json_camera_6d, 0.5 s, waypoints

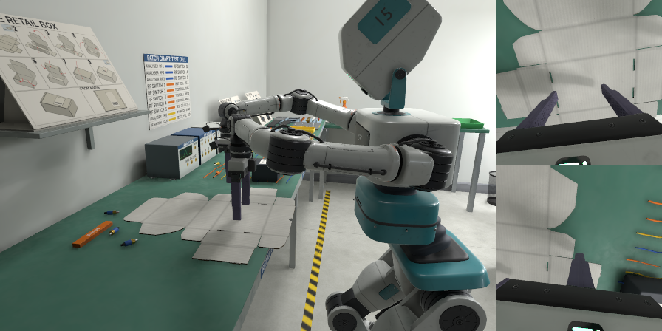R -70 54 1341, 1 97 26, 22 -26 94, 0. L -21 131 1088, 1 96 28, 21 -27 94, 110. Base. Camera 461, -1 -96 -26
{"right": {"position": [-0.070, 0.054, 1.341], "rotation": [-0.977, -0.051, 0.209, 0.215, -0.256, 0.943], "gripper": 0.000}, "left": {"position": [-0.021, 0.131, 1.088], "rotation": [-0.978, -0.049, 0.201, 0.207, -0.271, 0.940], "gripper": 0.110}, "base": [0.000, 0.000, 0.000]}

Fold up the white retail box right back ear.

{"right": {"position": [-0.071, 0.095, 1.349], "rotation": [-0.977, -0.050, 0.209, 0.215, -0.256, 0.942], "gripper": 0.000}, "left": {"position": [-0.020, 0.168, 1.098], "rotation": [-0.978, -0.049, 0.201, 0.207, -0.271, 0.940], "gripper": 0.110}, "base": [0.000, 0.000, 0.001]}
